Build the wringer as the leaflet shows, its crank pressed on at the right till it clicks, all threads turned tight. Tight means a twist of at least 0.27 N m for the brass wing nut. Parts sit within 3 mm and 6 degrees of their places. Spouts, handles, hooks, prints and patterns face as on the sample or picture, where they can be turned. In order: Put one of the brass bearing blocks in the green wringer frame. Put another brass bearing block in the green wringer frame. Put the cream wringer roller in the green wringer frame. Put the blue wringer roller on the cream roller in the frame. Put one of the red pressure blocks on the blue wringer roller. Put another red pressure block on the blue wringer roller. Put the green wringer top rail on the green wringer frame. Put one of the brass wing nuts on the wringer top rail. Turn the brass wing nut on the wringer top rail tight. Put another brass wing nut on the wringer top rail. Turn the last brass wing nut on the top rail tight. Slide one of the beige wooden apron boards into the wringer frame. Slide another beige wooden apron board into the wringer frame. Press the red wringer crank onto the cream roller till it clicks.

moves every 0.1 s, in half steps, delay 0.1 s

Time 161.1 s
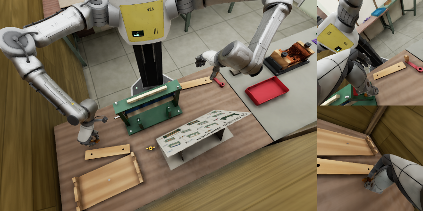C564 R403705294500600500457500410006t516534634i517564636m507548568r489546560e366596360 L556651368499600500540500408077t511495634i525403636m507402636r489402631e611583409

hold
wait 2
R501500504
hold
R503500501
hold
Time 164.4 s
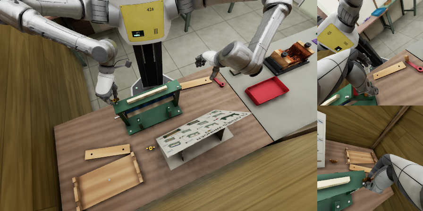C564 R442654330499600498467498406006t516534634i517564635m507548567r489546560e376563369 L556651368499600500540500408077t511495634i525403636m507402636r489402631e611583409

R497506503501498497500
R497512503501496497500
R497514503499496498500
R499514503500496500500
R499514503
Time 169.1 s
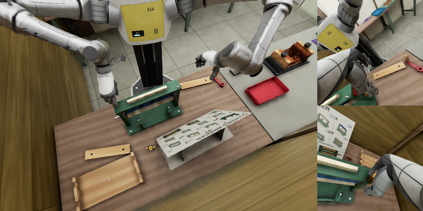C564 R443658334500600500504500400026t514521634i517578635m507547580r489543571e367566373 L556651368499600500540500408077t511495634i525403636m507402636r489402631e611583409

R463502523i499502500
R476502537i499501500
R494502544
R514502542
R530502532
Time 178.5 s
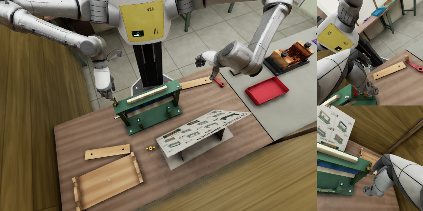C564 R438659342500600500504500400027t514521634i516580635m507547580r489543571e361567377 L556651368499600500540500408077t511495634i525403636m507402636r489402631e611583409

R520500510
hold
hold
R515500506
R519500506
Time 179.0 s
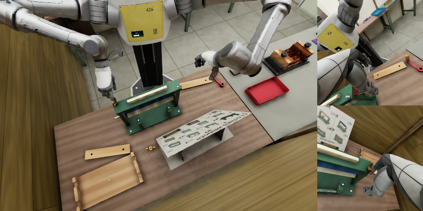C564 R439659343500600500502500400028t514520634i515582635m507547580r489543571e364566376 L555651368500600500540500408077t511495634i525403636m507402636r489402631e611583409

R523500507i504491500
R523500505
hold
Ri505490499
Ri505490499
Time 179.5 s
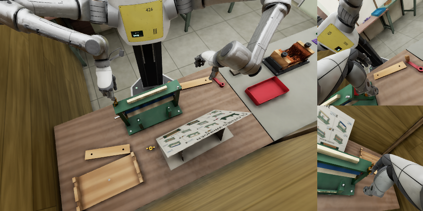C564 R440659343500600500501500400028t514521634i515582636m507547580r489543571e366565375 L555651368500600500540500408077t511495634i525403636m507402636r489402631e611583409

Ri505489499
R509502503
R501500502
R494488502i505490499
R491474503
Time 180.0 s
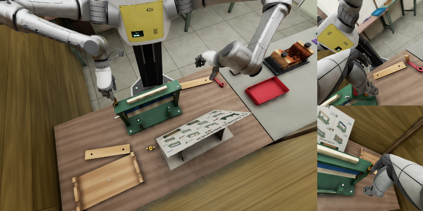C564 R439659342500600500502500400027t514521634i516580636m507547580r489543571e364566376 L556651368500600500540500408077t511495634i525403636m507402636r489402631e611583409

R495456504
R499442504i502495499
R501450504i499502500
R501468502i497507501e495486516
R500486500i497508501
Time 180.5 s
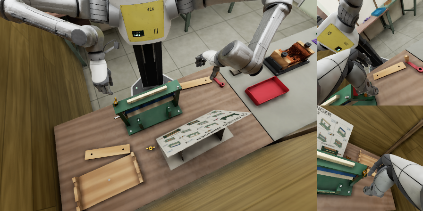C564 R439648343500600500504500400023t514521634i519574635m507547580r489543571e359564383 L556651368499600500540500408077t511495634i525403636m507402636r489402631e611583409

hold
hold
Ri499501500
hold
B500498507
B500495519
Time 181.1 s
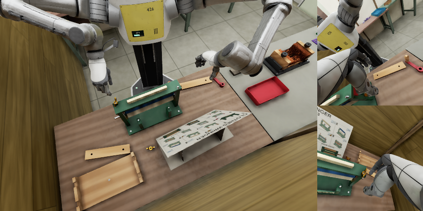C564 R438646343500600500504500400027t514521634i516580635m507547580r489543571e358562384 L556651368499600500540500408077t511495634i525403636m507402636r489402631e611583409

B500491535
B500488548
B500485559
B501483568
B501482575
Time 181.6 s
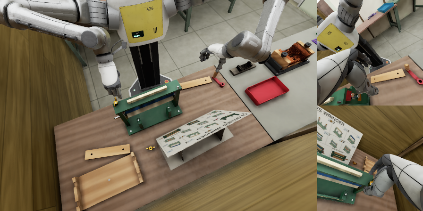C564 R453646338500600500519500402027t514521634i516580635m507547580r489543571e366562369 L565651381499600500554500416077t511495634i525403636m507402636r489402631e613583427

B501481578
B500481578
B501481576
B501483570
B501485561
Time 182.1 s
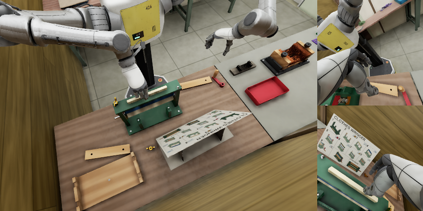C564 R480646335500600500545500411027t514521634i516580635m507547580r489543571e387562342 L576651407499600500575500433077t511495634i525403636m507402636r489402631e610583464

B500488550
B500491538
B500495523
hold
hold
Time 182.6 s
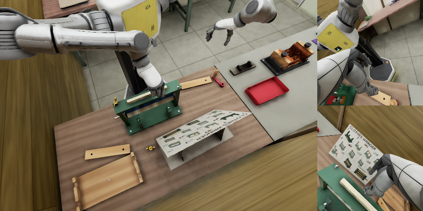C564 R494646337500600500557500418027t514521634i516580635m507547580r489543571e404562329 L579651421500600500583500445077t511495634i525403636m507402636r489402631e603583485

R498502501
hold
hold
R499502490496506495500t500503500i500497500 L491512497497504497500t500499500i500501500m500502500r500502500
R503504476491514490500t500502500i500498500 L482526489493510492500t501497500i500504500m500505500r500505500
R504506461487522485500t501509499i501491499m500500498r500500499 L470544480487518485500t501496500
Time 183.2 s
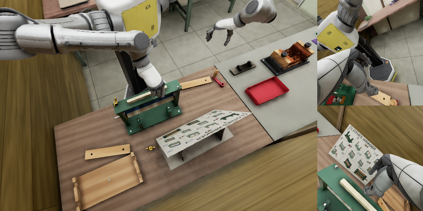C564 R494646336501600499556499417026t514521634i516580636m507547580r489543571e404563328 L579652421500600499583499444076t511495634i525403636m507403636r489402631e603583485

R505510450484526482500t500502500i500498500m499500500r500501500 L462558475484522482500i500504500r500503500
R503514446481530481500t500505499i500494499m499500500r500500499 L456570468482526483500t500497500i500501500
R501518447481532481500t500498500i500502500m500500501r500500501 L453574465482530483500t500490500i500505500m500503499
R500524448483532480500 L451580459485532486500t500501500i500499500m500501500
R497530446486534482500 L448586458491534490500t500502500i500499500e495526407
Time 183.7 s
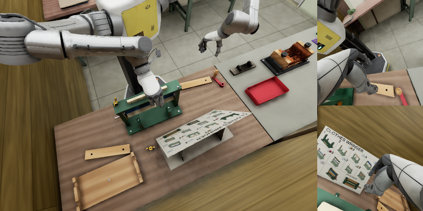C564 R496649323514598484534480408017t515527633i517574635m506547580r489544571e408565326 L570667413513598484568480430064t512489634i525408636m507408635r489407631e604586475

R493540446491536484500t500499501 L448588456499536496500e487536391
R490548444493538485500i499500500 L449588454507536502500e484548387
R488558443499538490500 L451584455515532506500e478562387
R486566446504538492500 L455578458520530508500e468562389
R481572449509538497500 L460572461522528510500
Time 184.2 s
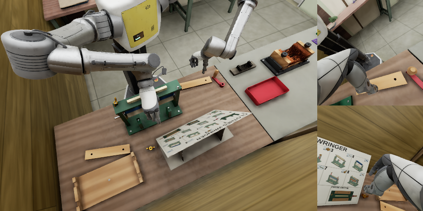C564 R495658309520594473504471404021t514525634i516576635m507547580r489544572e417572321 L559687402511598481546478414066t512490634i525407636m507408636r489407631e601597448

R477578451515538499500e527542480 L463564464522526510500
R474582454518536503500e523542482 L472550473517520507500
R473586456521532506500e520546483 L480536483512514504500
R472590461521530508500 L489520493507508502500
R473592463523530507500
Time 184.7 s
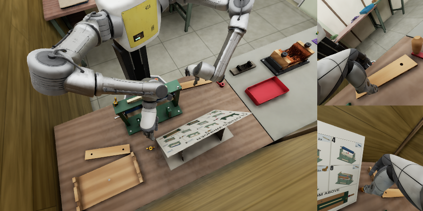C564 R489677296512597479472483405021t514525634i516576635m507547580r489544572e423584316 L549703394501600498526498404066t512490634i525407636m507408636r489407631e592611427

R472590465522528510500
R473584469520526508500
R477564476515518508500
R485542486510512505500
R492520494505506503500
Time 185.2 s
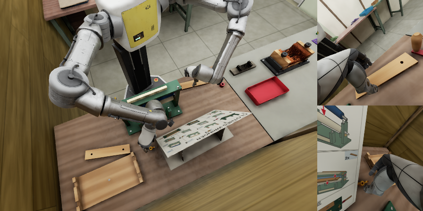C564 R481702286501600497449498414021t514525634i516576635m507547580r489544572e427598312 L548704393500600501524500403066t512490634i525407636m507408636r489407631e591612426

R498508501502502499500
hold
hold
hold
hold
hold
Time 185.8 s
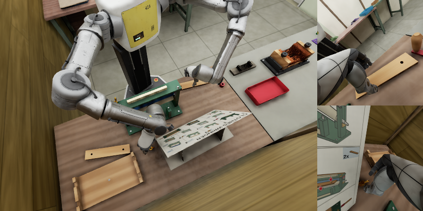C564 R480704285500600500447500415021t514525634i516576635m507547580r489544572e427600311 L548704393500600500524500403066t512490634i525407636m507408636r489407631e591612426

R499500503
hold
R501500504 L503502503
R503498503
hold
R501500502
hold
R499502503
R499512503
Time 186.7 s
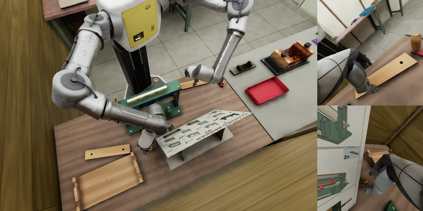C564 R481704285500600500447500415021t514525634i516576635m507547580r489544572e427600312 L549705393500600500524500403066t512490634i525407636m507408636r489407631e591612426

R501526502
R501538502
R501544504
R499540504
R499532503
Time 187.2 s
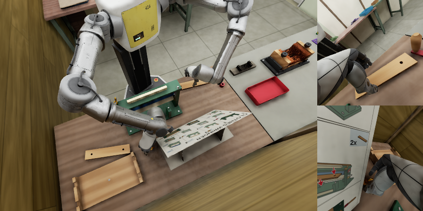C564 R481712285500600500447500415021t514525634i516576635m507547580r489544572e429604311 L549705393500600500524500403066t512490634i525407636m507408636r489407631e591612426

R501518502
hold
hold
Rt500503500
R499500503t501506500i500496500
Rt501506500
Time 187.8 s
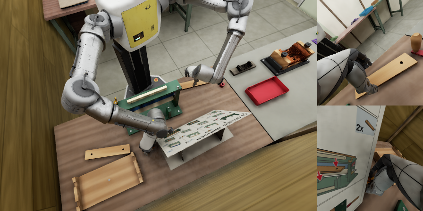C564 R481715285500600500447500415019t515526634i516576635m507547580r489544572e431607311 L549704393500600500524500403066t512490634i525407636m507408636r489407631e591612426

Rt501505500i500496500
Rt501504500i500496500
Rt501504500i500496500
Rt501504500i500496500
Rt501505500i500496500
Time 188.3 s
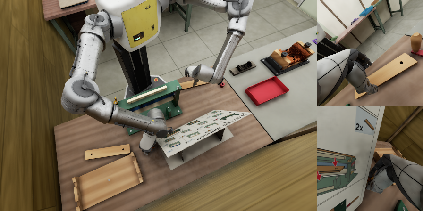C564 R480716285500600500447500415008t516534634i516570635m507547580r489544572e431607311 L549705393500600500524500403066t512490634i525407636m507408636r489407631e591612426

Rt501505500i500496500
Rt500503499i500497499r500500499
Rt501511496i502489496m500500498r500500497
Rt501518493i503481493m500500496
Rt502520492i504480493r500500497
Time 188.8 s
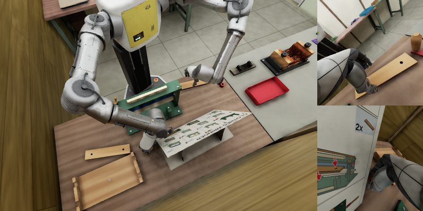C564 R480716285500600500447500415003t516537634i517567635m507547579r489544570e431607311 L549705393500600500524500403066t512490634i525407636m507408636r489407631e591612426

Rt501520493m500500497r500500497
R501498504t501519493i503480493m500500497r500500497
R501490504t502518493m500500497r500500497
R501478502t502519493m500500497r500501497
R499466503t502519493m500500497r500501497e497472503
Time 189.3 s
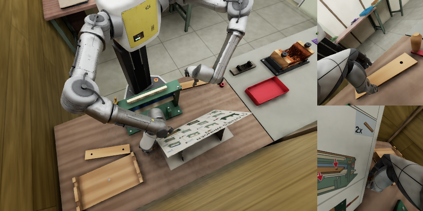C564 R481714285500600500447500415002t517538634i517567635m507547573r489544565e431607311 L549705393500600500524500403066t512490634i525407636m507408636r489407631e591612426

R499460504t501519493m500500497r500501497
R501462504t501519493m500500497
R499472503t501519493m500501497r500501498
R501484502t501519493
Rt501519493r500501499
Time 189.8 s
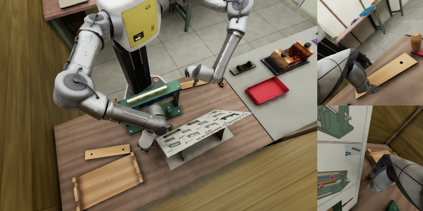C564 R481706285500600500447500415003t517538634i517567635m507548569r489546561e428600311 L549704393500600500524500403066t512490634i525407636m507408636r489407631e591612426

Rt501519493
R499500503t501519493
R497498505t501519493
R493488511500496500500t501519493
R490474522500492500500t501519493
R487452538498486501500t501519493
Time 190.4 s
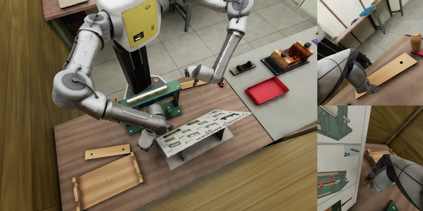C564 R480705286500600500448500415003t517538634i517567635m507548568r489546560e427599312 L549705393500600500524500403066t512490634i525407636m507408636r489407631e591612426

R491432556498482501500t501519493
R504422568498480501500t501519493
R520420573501478502500t501519493
R534424577501478502500t501519493
R545428578501480502500t501519493
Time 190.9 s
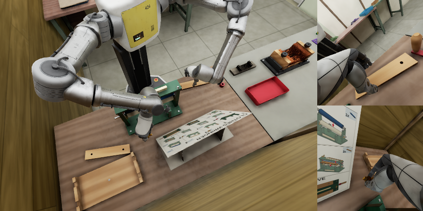C564 R480688299500600499462499408003t517538634i517567635m507548568r489546560e421588314 L548704393500600500524500403066t512490634i525407636m507408636r489407631e591612426

R551432578498482501500t501519493e541454516
R557434578500484500500t501519493
R560438579501484502500t501519493
R562442581501482502500t501518493
R562448581500482500500t501518493
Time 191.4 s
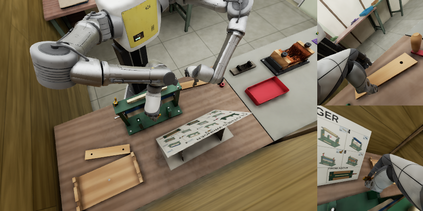C564 R493671318500600498477498403003t517538634i517567635m507548568r489546560e430577318 L549705393500600501524500403066t512490634i525407636m507408636r489407631e591612426

R565452582500482500500t501519493
R565456584500482500500t501519493e573466531
R565460584500482500500t501519493
R561470583500482500500t501518493
R555478579500482500500t501518493
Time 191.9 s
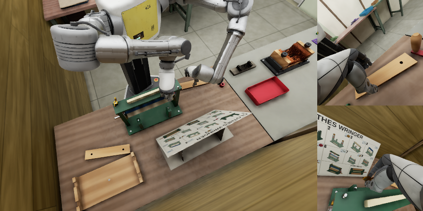C564 R510658339500600497493497400003t517538634i517567635m507548568r489546560e448569325 L549704393500600500524500403066t512490634i525407636m507408636r489407631e591612426

R541486560500486500500t501518493
R526492540500490500500t501519494
R511498522t501519494
R503500509t501519493
Rt501519493
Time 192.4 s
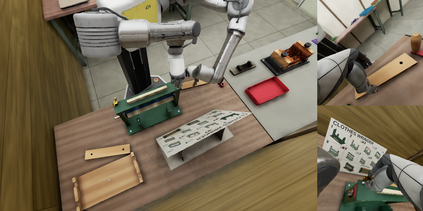C564 R519654352499600497504497400003t517538634i517567635m507548568r489546560e460567331 L549705393500600500524500403066t512490634i525407636m507408636r489407631e591612426

R497502503t501519493
Rt501519493
Rt501519493
Rt501519493
Rt501519493
Rt501519493
Rt501519493
Rt501519493
Rt501519493
R498504501t501519493
R498510501499498503500t500519493
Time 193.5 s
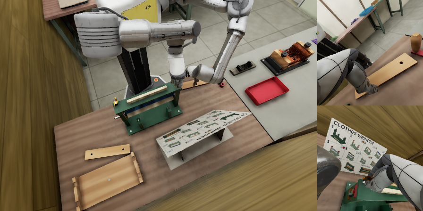C564 R519655353500600497504497400003t517538634i517567635m507548568r489546560e461567331 L549705393500600500524500403066t512490634i525407636m507408636r489407631e591612426

R498514501t500519493
R500514500t500519493
R500514500t500519493
R498514501t500519493
R497510503t500519493
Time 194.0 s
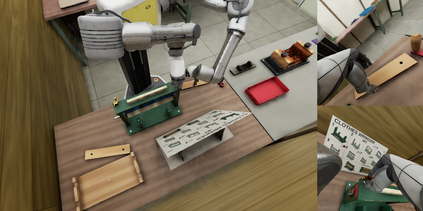C564 R519657352498600496505497400003t517538634i517567635m507548568r489546560e462568331 L549705393500600500524500403066t512490634i525407636m507408636r489407631e591612426

Rt500519493
Rt500519493 L499500503
Rt500519493
Rt500519493
R498502501t500519493
R498504501t500519493
R498506501t500510497i502490497
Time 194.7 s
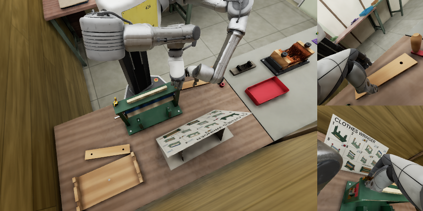C564 R519659352498600496505496400003t517538634i517567635m507548568r489546560e462569331 L549704393500600500524500403066t512490634i525407636m507408636r489407631e591612426

Rt500499500i500499500
Ri500501500
hold
Rt500500499i500501500
Rt500499500
Rt499495500i500505500m500500501r500500501
Rt498488500i500508500m500499505r500498505
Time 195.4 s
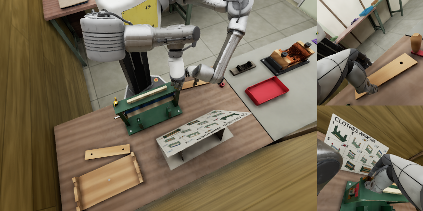C564 R519659352498600496505496400007t516535634i517569635m507548568r489546560e463569330 L549704393500600500524500403066t512490634i525407636m507408636r489407631e591612426

Rt498487500i500511500r500499506
Rm500500507r500499506
Rm500500507r500499506
Rt500498500i499500500
R498500501500494500500m500500503
